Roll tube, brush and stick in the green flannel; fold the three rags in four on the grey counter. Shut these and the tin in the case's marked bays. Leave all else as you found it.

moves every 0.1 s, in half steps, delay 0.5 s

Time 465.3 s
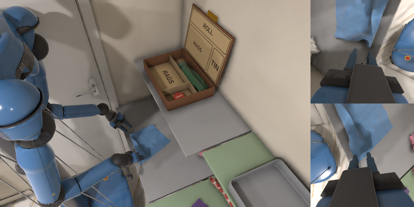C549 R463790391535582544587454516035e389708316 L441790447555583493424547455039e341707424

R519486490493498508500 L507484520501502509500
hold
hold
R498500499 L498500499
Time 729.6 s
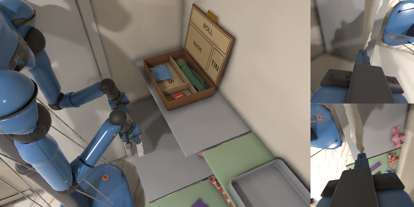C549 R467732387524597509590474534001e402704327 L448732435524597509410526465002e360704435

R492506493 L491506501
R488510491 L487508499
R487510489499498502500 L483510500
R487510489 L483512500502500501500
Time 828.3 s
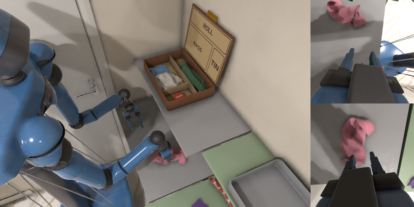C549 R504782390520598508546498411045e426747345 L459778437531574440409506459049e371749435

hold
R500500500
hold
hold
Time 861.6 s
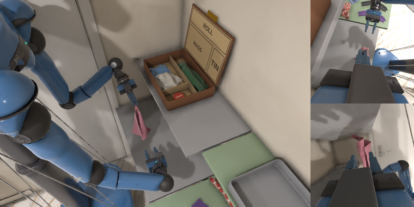C549 R480758388466535588407500464040e427703334 L463714431539573444412512454002e373705436

hold
hold
hold
hold
hold
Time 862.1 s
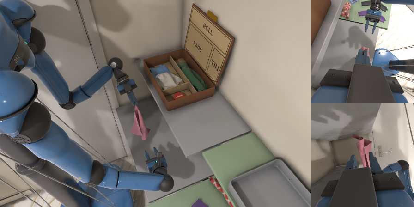C549 R480758388466535588407500464040e427703334 L463714431539573444412512454002e373705436

hold
R497502503502502501500 L498500499504504495500
R493502506 L498498499505510491500
R491504507500504500500 L498498499509516488500
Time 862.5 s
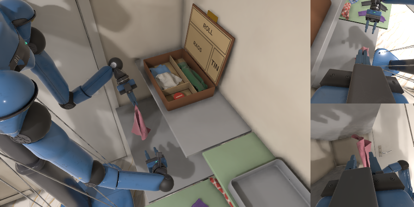C549 R480758388466535588407500464040e427703334 L463714431539573444412512454002e373705436

R490504509500506500500 L498498499510520485500
R487506512502506501500 L498498499511522483500
R487506512502506501500 L498498499511522483500
R487506510500506500500 L498498499513520484500
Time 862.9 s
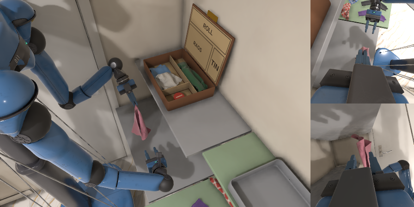C549 R479759389467534588406500465040e427703334 L463714431540573445411515456002e373705436

R487506510502506501497 L498498499513520484500
R489504511502506501500 L498498499510522485500
R487506510500506500500 L498498499510522485500
R487506512500506500500 L498498499513522484500
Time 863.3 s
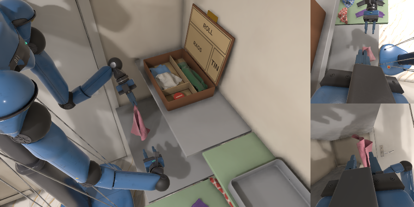C549 R477760391470533590405500469040e424704335 L463714431540573444408529472002e373705436

R487504512502506501500 L498498499513522484500
R487506510503506499500 L498498499511522483500
R487506510503506499500 L498498499510520485500
R490504509502506501500 L497500501510518487500
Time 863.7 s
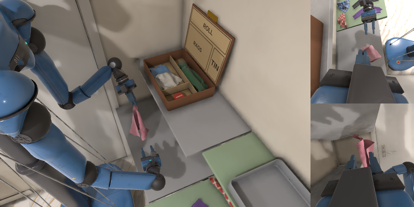C549 R474761393474533591404500473040e420704335 L463714431540573444410542490002e373705436

R490504509 L498500499510516487500
R493504506500504500500 L498498499508512490500
R494502504 L498498499505510493500
hold
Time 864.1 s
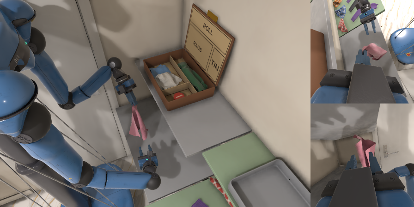C549 R472762396479532592403500477037e415705335 L462713431540573444416553509002e372705436

hold
hold
hold
hold
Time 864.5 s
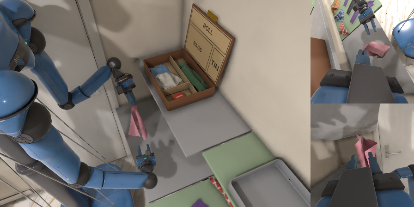C549 R470763397482531593402500481037e412705334 L462713431540573445422559522002e372705436

R500500500
hold
hold
hold
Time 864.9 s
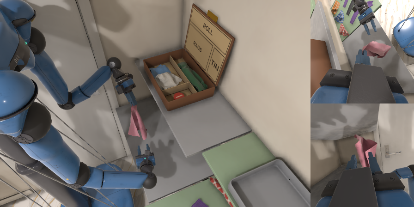C549 R469763398482531593402500481037e412705334 L462713431540573444423560523002e372705436

hold
R497498503502494501500 L498500499501504498500
R493496506502488501497 L496500499503508497500
R493496508502480501500 L494500498504512495500
R490494509502476501500 L491498496505514493500
R489494511502474501500 L491500496505516491500
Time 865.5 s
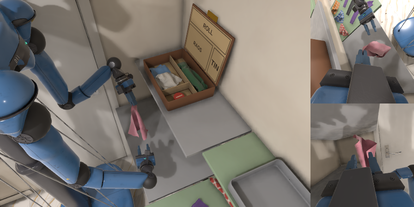C549 R470763398482531593402500481037e412705334 L462713431540573444423560523002e372705436

R487494510504474501500 L491500496505516493500
R488494508504474501500 L491500496505516493500
R488494508501474503500 L491498496503516493500
R490494509501474503500 L491498496503516493500
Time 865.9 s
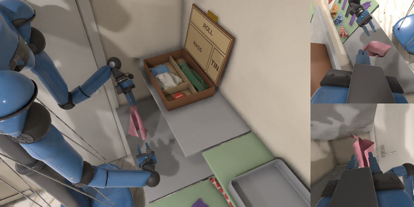C549 R468763399471529591405500470037e416705335 L461713430538573443427561530002e372705436

R490494509504474501497 L491500496505516493500
R490494509504476501500 L493500497505514493500
R491496507502480501497 L493500497504512495500
R494498504502486501497 L494500498501510496500
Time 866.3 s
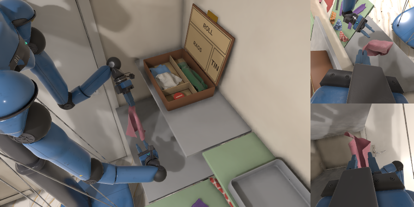C549 R466761401454527584412500452034e425703337 L459713430535573442435564541002e372705436

R497496503502490501500 L496500499501508496500
R497498501
hold
hold
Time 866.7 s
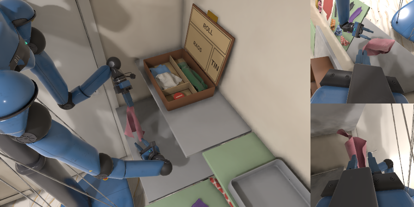C549 R463760403438525575423500436033e435700341 L457713429532573440443566550002e372705436

hold
hold
hold
hold
